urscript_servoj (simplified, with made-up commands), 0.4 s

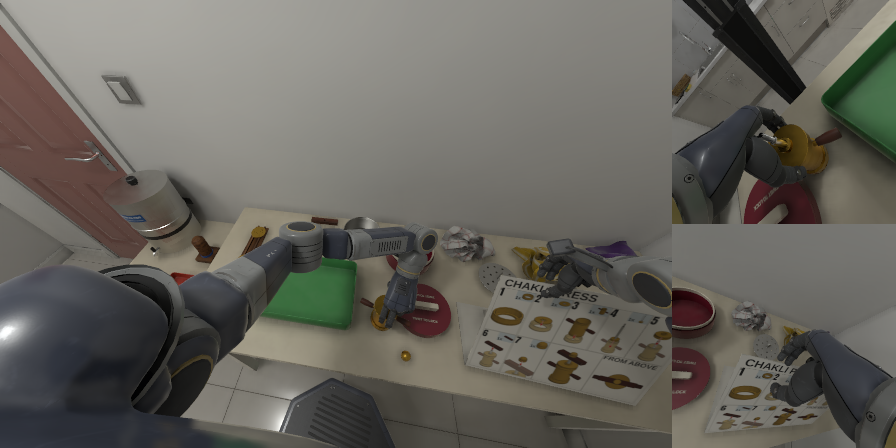R joints 74 68 -75 113 49 -84 41, 472 -325 313, 0 0 -100, 98 -21 0, 36, tips 15 21 124, 24 72 125, 6 72 125, -10 40 66, -21 39 59. L joints -8 61 -79 44 90 -101 -131, 392 -32 104, -1 0 -100, 100 -4 -1, 65, tips 23 -7 124, 24 -88 125, 5 -86 125, -10 -43 56, -22 -42 51. Torso joints 702. Base. Head 20 49. Camera 104 25 761, 62 23 -75, 35 -94 0
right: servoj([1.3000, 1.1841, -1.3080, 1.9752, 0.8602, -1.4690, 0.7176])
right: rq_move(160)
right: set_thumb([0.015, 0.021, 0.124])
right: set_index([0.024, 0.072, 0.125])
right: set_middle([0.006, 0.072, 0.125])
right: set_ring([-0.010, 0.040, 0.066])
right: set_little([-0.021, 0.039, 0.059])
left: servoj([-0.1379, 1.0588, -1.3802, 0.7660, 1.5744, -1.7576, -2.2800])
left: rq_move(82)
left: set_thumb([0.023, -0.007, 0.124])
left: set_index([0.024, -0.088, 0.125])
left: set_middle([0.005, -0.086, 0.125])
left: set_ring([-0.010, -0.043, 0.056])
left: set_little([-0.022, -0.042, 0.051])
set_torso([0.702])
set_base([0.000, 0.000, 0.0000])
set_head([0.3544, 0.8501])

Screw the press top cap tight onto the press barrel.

right: servoj([1.2970, 1.1867, -1.3056, 1.9709, 0.8628, -1.4695, 0.7165])
right: set_thumb([0.015, 0.022, 0.124])
left: servoj([-0.2339, 1.0803, -1.4196, 0.6837, 1.5256, -1.8121, -2.5001])
left: rq_move(121)
left: set_thumb([0.019, -0.051, 0.114])
left: set_index([0.022, -0.063, 0.122])
left: set_middle([0.006, -0.065, 0.120])
set_base([0.000, 0.000, 0.0001])
